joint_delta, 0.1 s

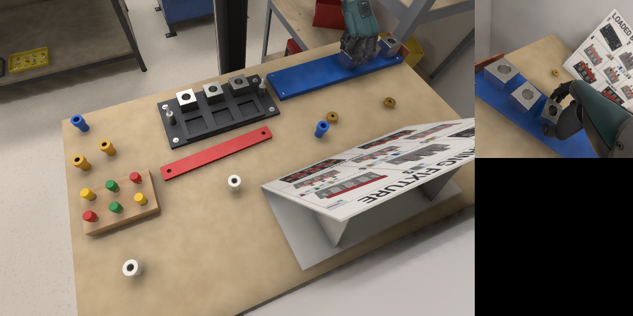R joints 90 8 -106 102 48 -77 99, 499 142 907, 1 0 -100, 99 11 1, 54, tips 15 12 124, 24 81 125, 6 81 125, -10 40 66, -21 39 60. Torso joints 697. Base. Camera 920 -376 1386, -43 17 -89, 37 93 0

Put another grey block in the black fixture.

R500500500500500500500488t500508500i500491500m501492500r500500500l500500500 B500500500
